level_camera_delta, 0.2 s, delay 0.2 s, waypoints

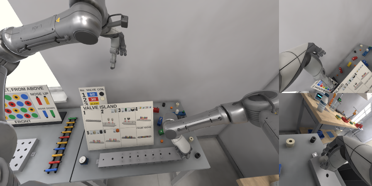R 240 709 252, 0 100 0, 65 0 -76, 20, tips 15 28 135, 26 63 136, 7 64 136, -11 44 71. L -87 230 456, 0 100 0, -18 0 -98, 104, tips 9 10 133, 25 -112 135, 6 -113 135, -11 -113 131. Base. Head 11 43. Camera 769, 0 69 73, 100 0 0

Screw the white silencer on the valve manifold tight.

R499499501500565501482t503526492i497486495m499488494r500500497 L500500500500500500500 B500500500
